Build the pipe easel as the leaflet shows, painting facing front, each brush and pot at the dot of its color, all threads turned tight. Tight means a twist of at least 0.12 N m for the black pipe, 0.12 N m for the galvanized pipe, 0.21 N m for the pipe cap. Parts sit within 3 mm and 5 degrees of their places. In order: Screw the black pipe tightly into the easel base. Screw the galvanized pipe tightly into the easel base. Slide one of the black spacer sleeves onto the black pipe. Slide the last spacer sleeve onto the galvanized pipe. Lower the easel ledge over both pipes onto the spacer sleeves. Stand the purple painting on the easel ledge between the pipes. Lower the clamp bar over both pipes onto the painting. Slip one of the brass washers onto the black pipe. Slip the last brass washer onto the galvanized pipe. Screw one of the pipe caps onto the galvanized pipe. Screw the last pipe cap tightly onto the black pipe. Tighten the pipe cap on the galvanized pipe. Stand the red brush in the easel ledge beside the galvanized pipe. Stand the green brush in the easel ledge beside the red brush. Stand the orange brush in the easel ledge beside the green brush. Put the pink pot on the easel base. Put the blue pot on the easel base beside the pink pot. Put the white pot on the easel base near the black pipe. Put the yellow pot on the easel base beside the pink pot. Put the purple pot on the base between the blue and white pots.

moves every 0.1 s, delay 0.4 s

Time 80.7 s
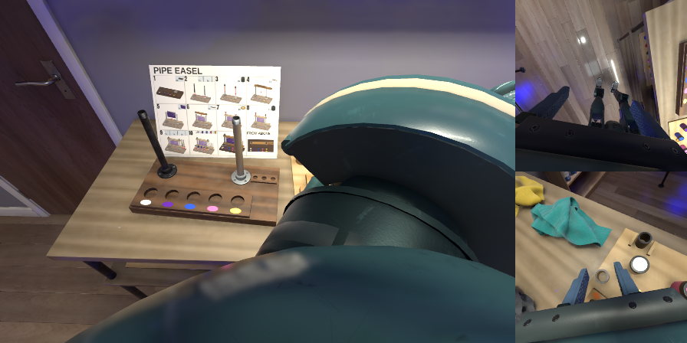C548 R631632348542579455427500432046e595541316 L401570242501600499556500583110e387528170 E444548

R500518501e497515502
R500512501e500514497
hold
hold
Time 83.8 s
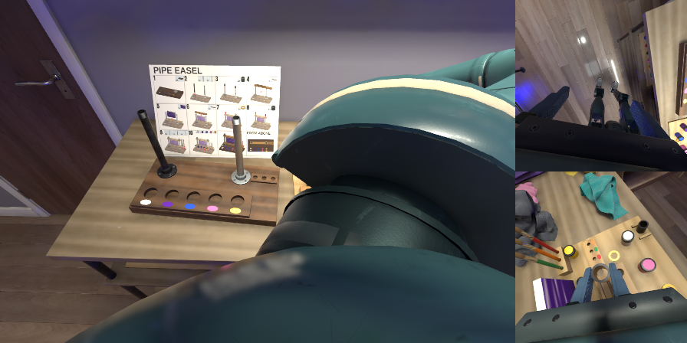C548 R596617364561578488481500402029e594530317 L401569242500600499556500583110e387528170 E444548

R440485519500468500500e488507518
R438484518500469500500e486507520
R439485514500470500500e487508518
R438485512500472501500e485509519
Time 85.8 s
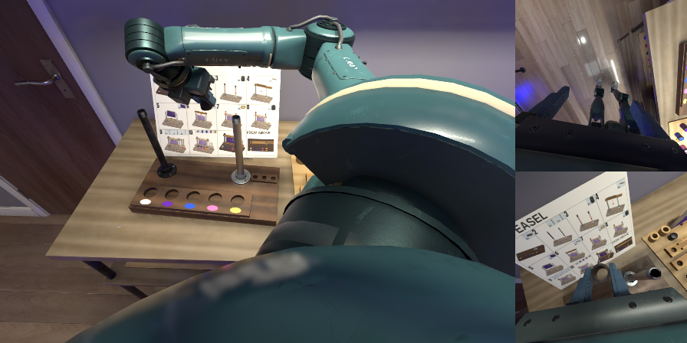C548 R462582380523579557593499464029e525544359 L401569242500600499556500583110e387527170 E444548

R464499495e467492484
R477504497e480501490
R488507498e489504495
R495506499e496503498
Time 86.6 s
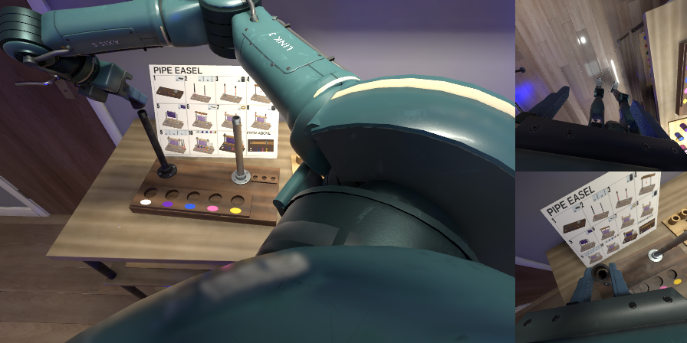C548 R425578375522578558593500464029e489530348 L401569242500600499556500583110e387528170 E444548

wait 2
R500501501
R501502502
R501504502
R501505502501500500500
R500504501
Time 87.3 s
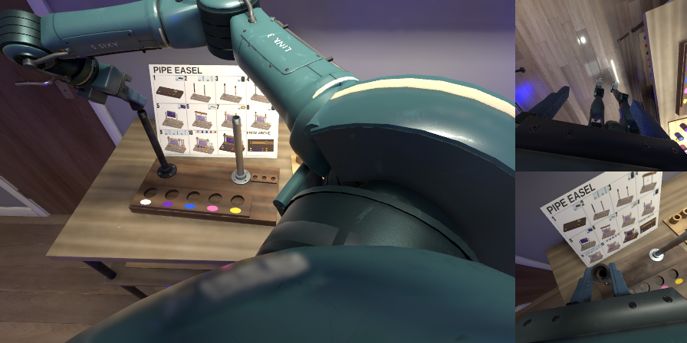C548 R425578375522578558593500464029e488531348 L401569242501600499556500583110e387528170 E444548

R500504501
R500505500
R500505500
R500505500
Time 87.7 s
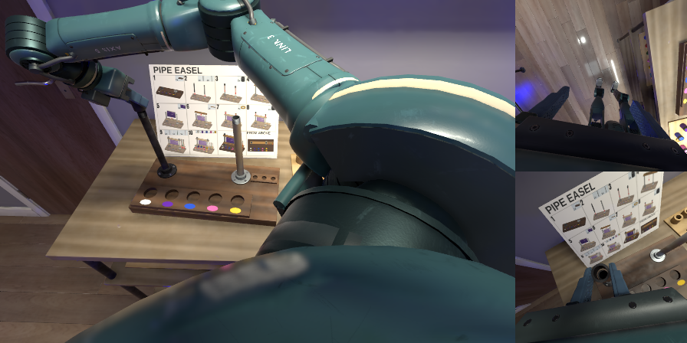C548 R425580376522578559593500464029e489531348 L401569242501600499556500583110e387528170 E444548

R500505500
R500504500
hold
hold
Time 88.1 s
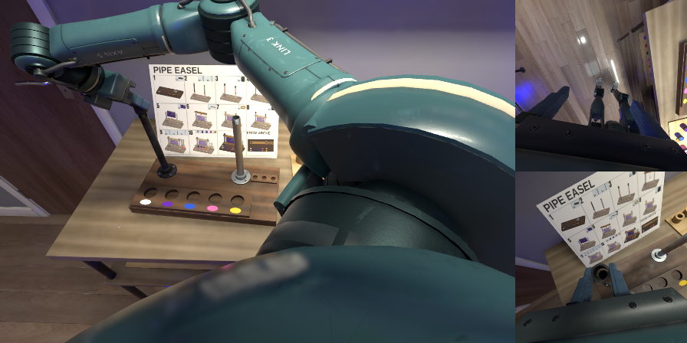C548 R425582376522578559593500464029e489532348 L401569242501600499556500583110e387528170 E444548

hold
R500510500
R500521500
R500529500
R500532500
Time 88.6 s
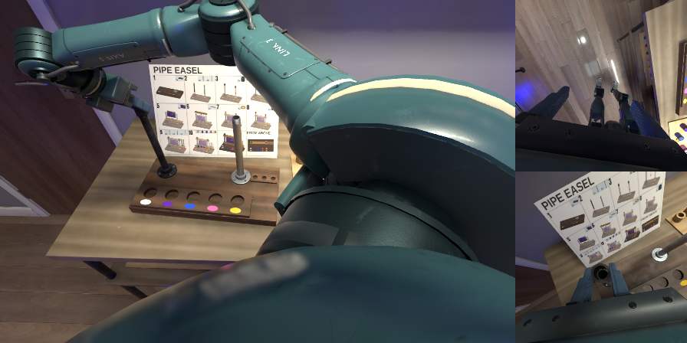C548 R425583376522578559593500464029e488533349 L401569242501600499556500583110e387528170 E444548

R501534500
R500534500
R500534500
R500534500
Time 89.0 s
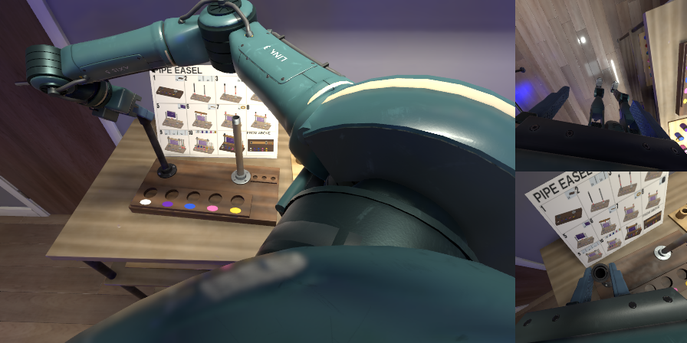C548 R425591376522578559593500464029e488537349 L401569242501600499556500583110e387528170 E444548

R500534500
R500533500
R500533500
R500533500
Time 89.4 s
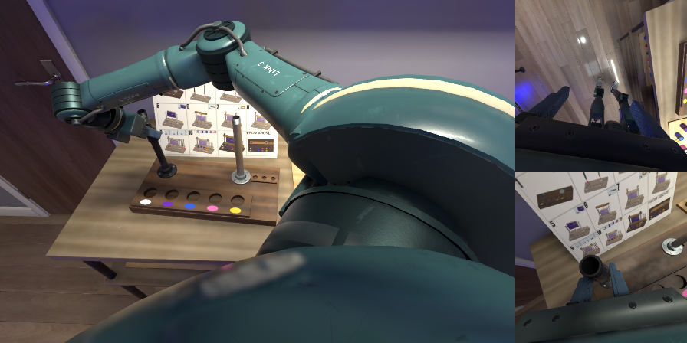C548 R425606376522578559593500464029e486544348 L401569242501600499556500583110e387528170 E444548

R500529500
R500522500
R500515500
R500510500
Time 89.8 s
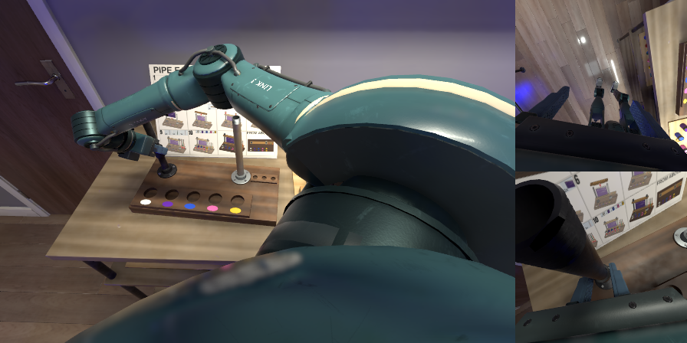C548 R425621376522578559593500464029e484552346 L401569242500600499556500583110e387528170 E444548

R500505500
hold
hold
R500500500500500500514
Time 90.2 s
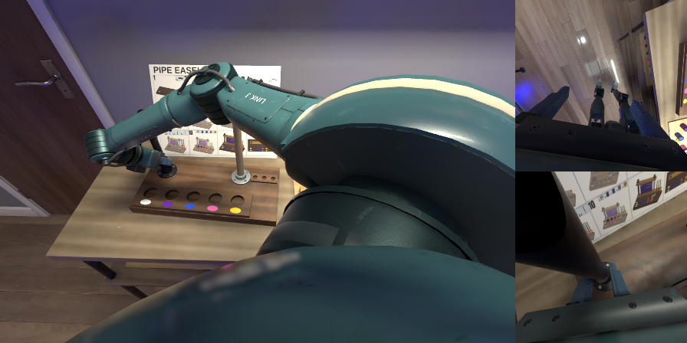C548 R425632376522578559593501464029e482558343 L401569242500600499556500583110e387528170 E444548

hold
hold
hold
R500500500
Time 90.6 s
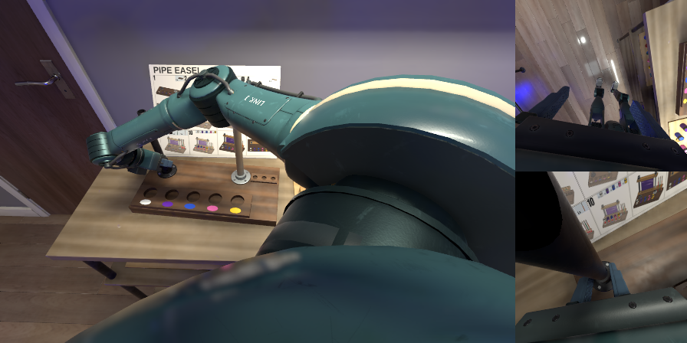C548 R425633376522578559593501464029e482558343 L401569242500600499556500583110e387528170 E444548

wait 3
R498492494500500500503
R495482487
R493475483
R495473480
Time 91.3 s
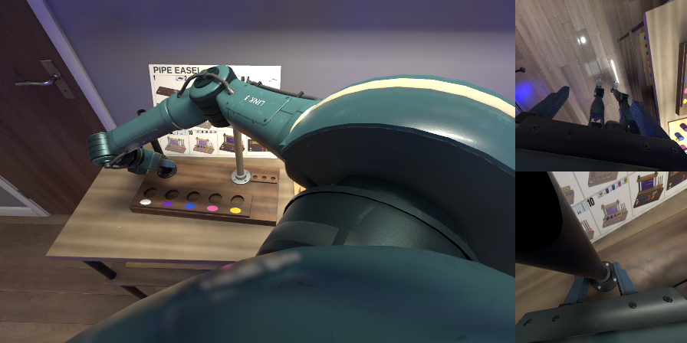C548 R425633376522578559593501464043e482558343 L401569242501600499556500583110e387528170 E444548

R506473478
R520475479
R538482478
R552490476
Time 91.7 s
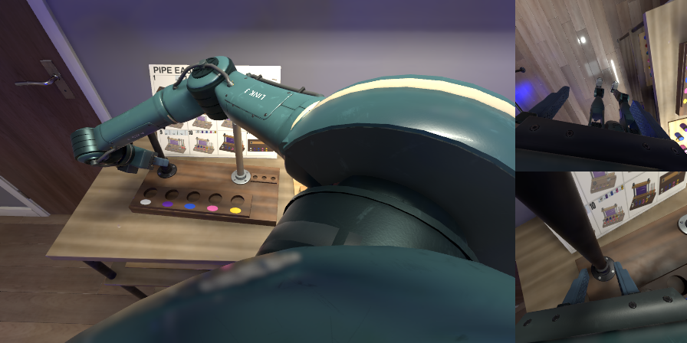C548 R423625370522578559593501464046e481555343 L401569242501600499556500583110e387528170 E444548

R558496476
R560498475
R559499476
R559500475499503499500e533496509
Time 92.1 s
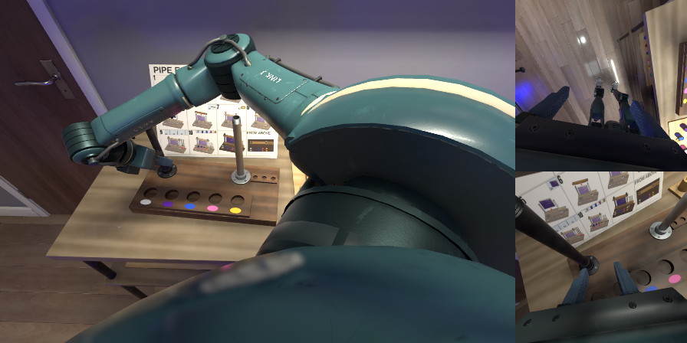C548 R434615360521578559594501465046e489548349 L401569242501600499556500583110e387528170 E444548

R560501474499511499500e525492506
R562501474500520499500e519491504
R564501474500531499500e522496504
R565500474500539499500e531504504
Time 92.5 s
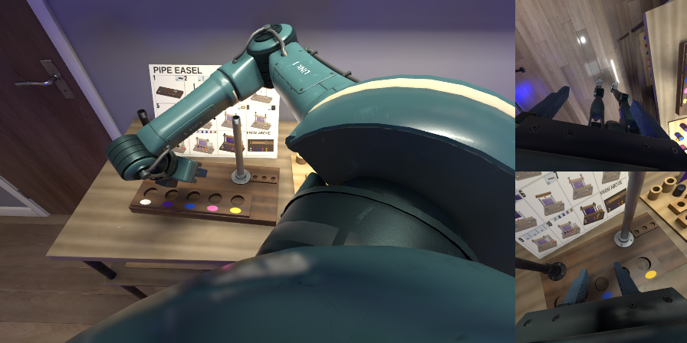C548 R460614350521578559593501464046e506546356 L401569242501600499556500583110e387528170 E444548

R563500474499544499500e540507502
R562501475499547499500e550506499
R559501477500548499500e561501495
R557500477500549499500
